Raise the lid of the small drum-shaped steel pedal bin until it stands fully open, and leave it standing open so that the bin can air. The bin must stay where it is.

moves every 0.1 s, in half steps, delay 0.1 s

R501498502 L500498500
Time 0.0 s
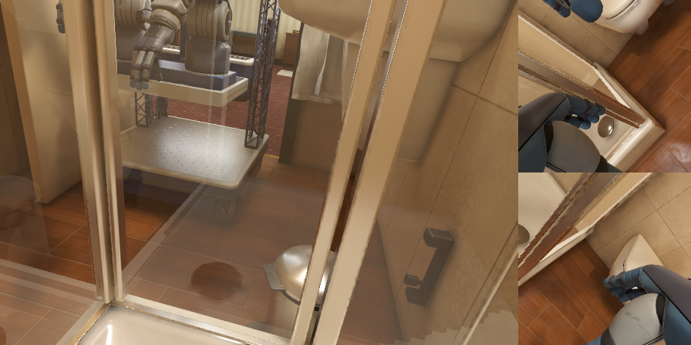C524 R416515428500600500479500402080t513490603i518589604m503590605r489590602e396419515 L439538439500600500521500598081t513510603i518411604m503411605r489410602e454419501

L505502494498498501500
L514506485497496502500
L529512468495492503500
L542516449492486506500
L556522437487480506500
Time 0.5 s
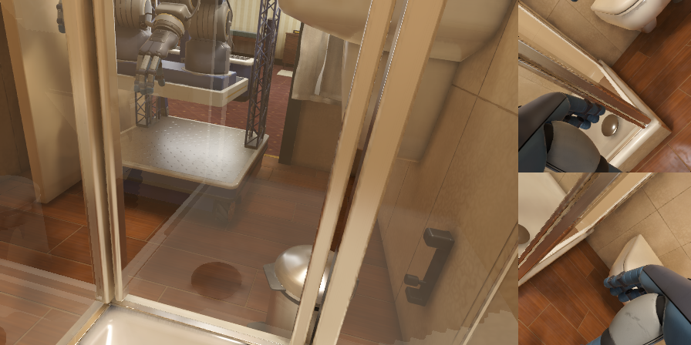C524 R416515428500600500479500402080t513490603i518589604m503590605r489590602e396419515 L446541430497600495513505599081t513510603i518411604m503411605r489410602e457422494

L566526430483476507500
L570526432480476506500
L569526435479474508500
L565526443476472507500
L559528452474472508500
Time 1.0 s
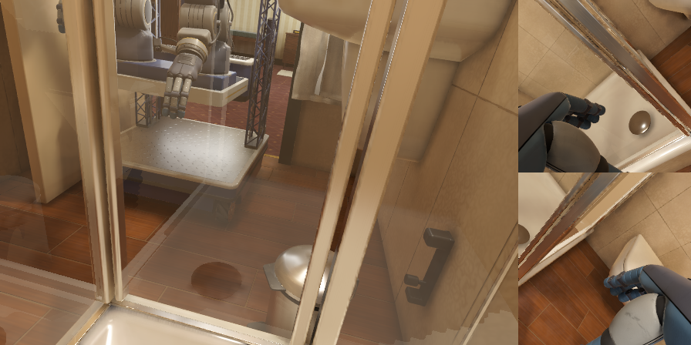C524 R416515428500600500479500402080t513490603i518589604m503590605r489590602e396419515 L462548413493597477491522597081t513510603i518411604m503410605r489410602e463432476

L553530461476472507500
L549536466479470508500
L544544469480470509500
L539552473482468510500
L533562474486468512500
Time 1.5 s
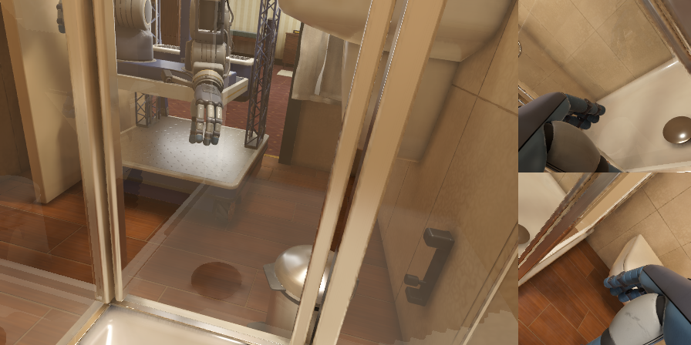C524 R416515428500600500479500402080t513490603i518589604m503590605r489590602e396419515 L476559402495590457462538585081t513510603i518411604m503410605r489410602e467448460

L529572472492466513500
L527582472496466512500
L519588472502466513500
L517594471506466513500
L513596469511466512500
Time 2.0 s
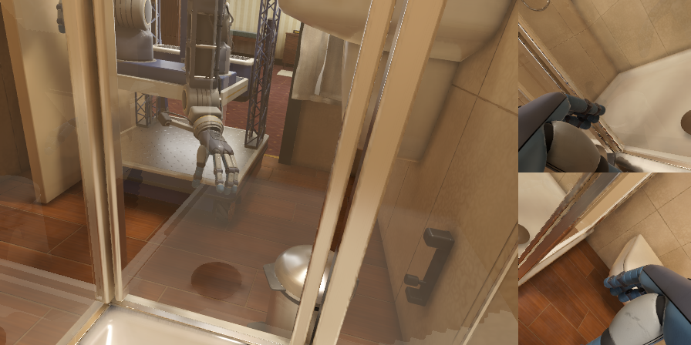C524 R416515428500600500479500402080t513490603i518589604m503590605r489590602e396419515 L483585394499590456431531565081t513510603i518411604m503410605r489410602e467470447

L511592470512470511500
L509584472511472509500
L507568478512478506500
L504546485508486504500
L502524492504492502500
